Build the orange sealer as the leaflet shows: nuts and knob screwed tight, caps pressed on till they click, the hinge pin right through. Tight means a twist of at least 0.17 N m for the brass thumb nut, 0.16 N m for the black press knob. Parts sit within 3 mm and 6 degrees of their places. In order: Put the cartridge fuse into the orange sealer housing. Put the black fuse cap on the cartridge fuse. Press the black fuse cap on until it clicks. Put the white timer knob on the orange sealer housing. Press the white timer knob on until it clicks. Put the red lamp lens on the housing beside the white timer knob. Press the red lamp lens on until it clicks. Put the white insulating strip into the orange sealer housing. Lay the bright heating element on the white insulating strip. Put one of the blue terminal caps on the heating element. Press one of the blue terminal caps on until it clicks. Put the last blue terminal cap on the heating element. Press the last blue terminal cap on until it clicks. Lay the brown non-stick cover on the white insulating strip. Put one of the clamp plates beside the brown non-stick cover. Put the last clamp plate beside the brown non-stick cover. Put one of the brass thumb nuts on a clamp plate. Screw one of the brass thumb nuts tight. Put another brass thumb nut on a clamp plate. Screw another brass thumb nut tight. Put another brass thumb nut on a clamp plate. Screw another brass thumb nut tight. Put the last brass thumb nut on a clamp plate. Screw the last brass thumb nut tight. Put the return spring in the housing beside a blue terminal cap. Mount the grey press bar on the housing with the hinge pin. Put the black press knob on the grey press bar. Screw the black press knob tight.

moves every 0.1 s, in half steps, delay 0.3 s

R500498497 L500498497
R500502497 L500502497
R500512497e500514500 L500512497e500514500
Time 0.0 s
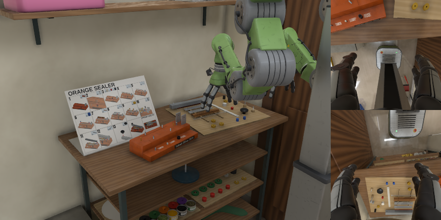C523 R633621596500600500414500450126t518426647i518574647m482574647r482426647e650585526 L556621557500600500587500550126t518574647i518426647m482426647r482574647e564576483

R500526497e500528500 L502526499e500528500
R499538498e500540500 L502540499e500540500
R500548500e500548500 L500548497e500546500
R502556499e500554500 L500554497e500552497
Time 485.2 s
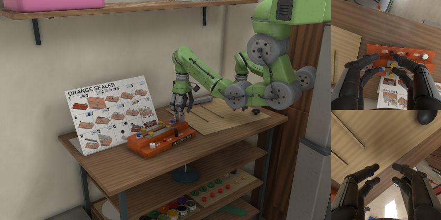C523 R597652626500600500598500482028t518478647i518522647m482522647r482478647e655599576 L520637583500600500432500427028t518522647i518478646m482478647r482522647e572601533

hold
hold
hold
hold
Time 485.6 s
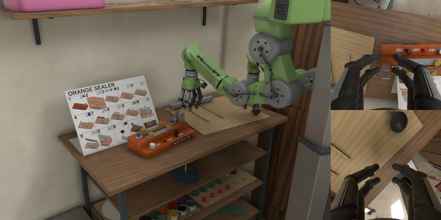C523 R610652629500600500596500472028t518478647i518522647m482522647r482478647e663599574 L529637593500600500425500434028t518522647i518478646m482478647r482522647e576601539

hold
hold
hold
hold
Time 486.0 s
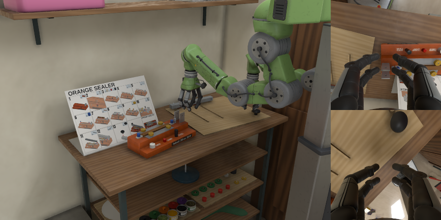C523 R610652629500600500596500473028t518478647i518522647m482522647r482478647e663599574 L528637593500600500425500433028t518522647i518478646m482478647r482522647e576601539

R506490531518494501500
R512484567537488501500
R519482595554484501500
R525486608566482499500
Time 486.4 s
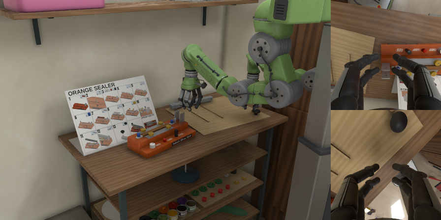C523 R610652629500600500596500473028t518478647i518522647m482522647r482478647e663599574 L528637593500600500425500433028t518522647i518478646m482478647r482522647e576601539

R527492611573480496500
R527496608576480493500
R528502600578482489500
R530510586575486489500
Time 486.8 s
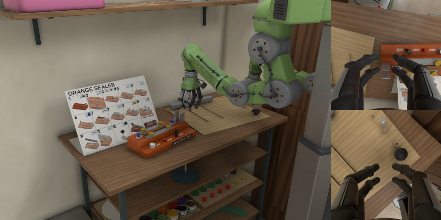C523 R613649648498594533598507484028t518478647i518522647m482522647r482478647e666603571 L528637593500600500425500433028t518522647i518478646m482478647r482522647e576601539

R524526560561488490500
R516536536542492492500
R508526517523496497500
R504510505510498500500
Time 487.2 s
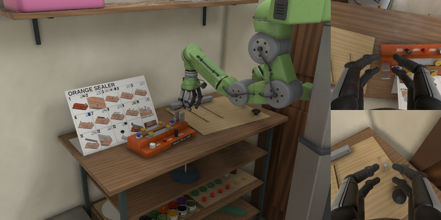C523 R618649670498566575600504499028t518478647i518522647m482522647r482478647e672614566 L528637593500600500425500433028t518522647i518478646m482478647r482522647e576601539

hold
hold
hold
hold
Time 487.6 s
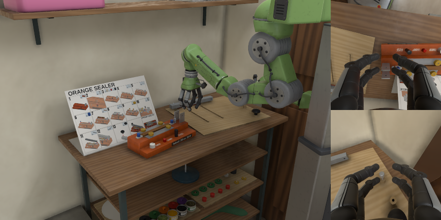C523 R620653676497550586600500504028t518478647i518522647m482522647r482478647e674619564 L528637593500600500425500433028t518522647i518478646m482478647r482522647e576601539

hold
R499498498
hold
R502498499
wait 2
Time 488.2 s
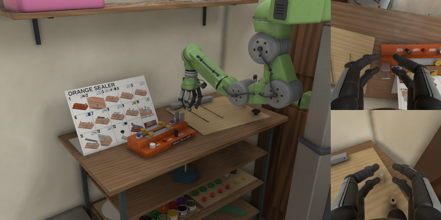C523 R620653675497550587600500504028t518478647i518522647m482522647r482478647e674619564 L528637593500600500425500433028t518522647i518478646m482478647r482522647e576601539

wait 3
R492504509
R482512522
R484516528
R493516526
R498508517
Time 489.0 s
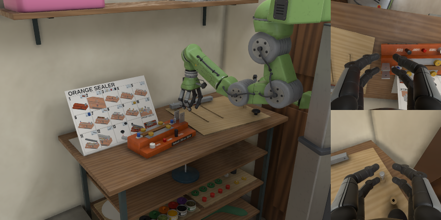C523 R620654676497550586600500504028t518478647i518522647m482522647r482478647e673619564 L528637593500600500425500433028t518522647i518478646m482478647r482522647e576601539

hold
hold
hold
Rm500491500r500509500
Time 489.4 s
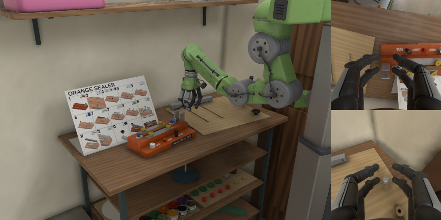C523 R617657682497550587600500504028t518478647i518522647m482522647r482478647e669619569 L528637593500600500425500433028t518522647i518478646m482478647r482522647e576601539

Rm500489500r500511500
Rm500489500r500511500
Rm500493500
Rm500492499r500508499
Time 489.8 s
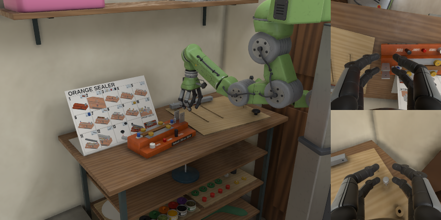C523 R617657681497550587600500504028t518478647i518522647m482521647r482479647e669619569 L528637593500600500425500433028t518522647i518478646m482478647r482522647e576601539

Rm500488497r500512497
Rm500485495r500515495
Rm500482493r500518492
Rm500481492r500519492
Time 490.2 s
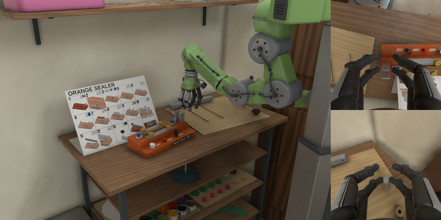C523 R617657682497550587600500504028t518478647i518522647m482514648r482486648e669619569 L528637593500600500425500433028t518522647i518478646m482478647r482522647e576601539

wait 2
R502482499
R502464499
R502454499
R502458499
R502472499
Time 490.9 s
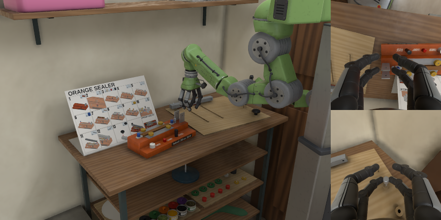C523 R617655682497550586600500504028t518478646i518522647m482513648r482487648e669619569 L528637593500600500425500433028t518522647i518478646m482478647r482522647e576601539

R502488499
hold
hold
R501484492494508512500 L493484501500490500500t500506500i500494500m500495500r500505500
